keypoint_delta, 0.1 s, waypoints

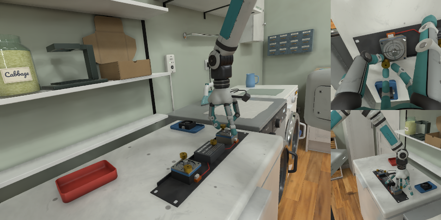R 202 256 695, 0 100 0, -96 0 27, 27, tips 0 -21 147, 106 -34 135, 12 18 147, -13 17 146, -103 -33 137. Base. Camera 313, -3 24 97, 99 11 0

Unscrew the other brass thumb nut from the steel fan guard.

R500500500500500487502500513t500500500i506498494m500500500r500501500l494498496 B500500500
